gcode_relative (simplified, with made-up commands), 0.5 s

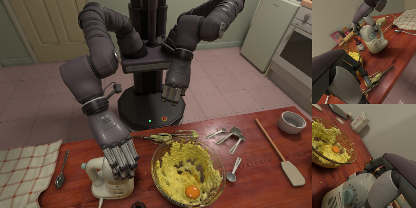R 867 -280 136, 29 -5 -96, 81 55 22, 76, tips 15 -5 140, 21 81 140, 5 92 141, -14 87 136, -27 87 121. L 671 -96 153, -1 -14 -99, -91 41 -5, 63, tips 21 43 127, 20 -44 137, 4 -28 87, -12 -47 134, -21 -30 56. Camera 1116 -250 586, -69 18 -70, 22 97 3

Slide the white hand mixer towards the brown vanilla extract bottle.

T1 G91 G1 X0.0 Y0.0 Z0.0 A0.0 B0.0 C0.0 S60.7
T2 G91 G1 X0.0 Y0.0 Z0.0 A0.0 B0.0 C0.0 S62.9
